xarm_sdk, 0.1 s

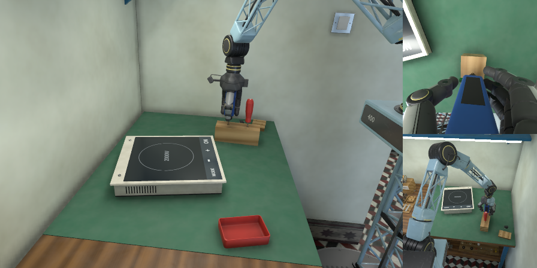R 574 -384 127, 1 3 -100, -17 -98 -4, 53, tips 0 -38 175, 30 37 178, 0 38 178, -30 37 177. Base. Camera 685 741 557, 0 -90 -43, -100 -2 4
arm.set_servo_cartesian([573.9, -384.0, 127.4, -177.9, -0.4, -9.8])
arm.set_gripper_position(294)
arm.move_thumb(0.0, -38.0, 175.3)
arm.move_index(30.3, 37.3, 177.5)
arm.move_middle(0.0, 37.9, 177.9)
arm.move_ring(-30.3, 37.1, 177.4)
base.move(0.0, 0.0, 0.0)

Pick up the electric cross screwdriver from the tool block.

arm.set_servo_cartesian([574.3, -383.1, 127.2, -177.9, -0.4, -9.8])
arm.set_gripper_position(320)
arm.move_thumb(0.0, -43.1, 176.1)
arm.move_index(30.3, 38.6, 177.7)
arm.move_middle(0.0, 37.8, 178.1)
arm.move_ring(-30.3, 38.5, 177.6)
base.move(-0.1, 0.0, 0.0)
